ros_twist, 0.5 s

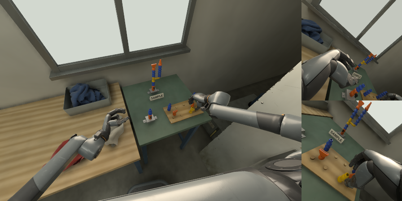R 547 -388 896, 7 0 -100, 97 24 7, 39, tips 17 19 124, 26 75 125, 6 74 124, -13 40 66. L 488 67 995, 34 -92 -18, -94 -35 0, 33, tips 17 -22 124, 26 -72 125, 6 -72 125, -13 -40 67. Base. Head -10 51. Camera 125 -14 1542, 62 -11 -78, -17 -98 0

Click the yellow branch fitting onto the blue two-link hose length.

right_twist: {linear: {x: 0.000, y: 0.000, z: -0.021}, angular: {x: -0.02, y: 0.00, z: 0.02}}
right_gripper: {position: 0.029}
right_thumb: {thumb_x: 0.001, thumb_y: 0.019, thumb_z: -0.002}
right_index: {index_x: 0.000, index_y: -0.012, index_z: -0.001}
right_middle: {middle_x: 0.000, middle_y: -0.011, middle_z: -0.001}
right_ring: {ring_x: 0.000, ring_y: 0.000, ring_z: 0.000}
left_twist: {linear: {x: 0.000, y: 0.000, z: 0.000}, angular: {x: 0.00, y: 0.00, z: 0.00}}
left_gripper: {position: 0.033}
left_thumb: {thumb_x: 0.000, thumb_y: 0.000, thumb_z: 0.000}
left_index: {index_x: 0.000, index_y: 0.000, index_z: 0.000}
left_middle: {middle_x: 0.000, middle_y: 0.000, middle_z: 0.000}
left_ring: {ring_x: 0.000, ring_y: 0.000, ring_z: 0.000}
cmd_vel: {linear: {x: 0.000, y: 0.000}, angular: {z: 0.000}}
head: {pan: 0.00, tilt: 0.00}
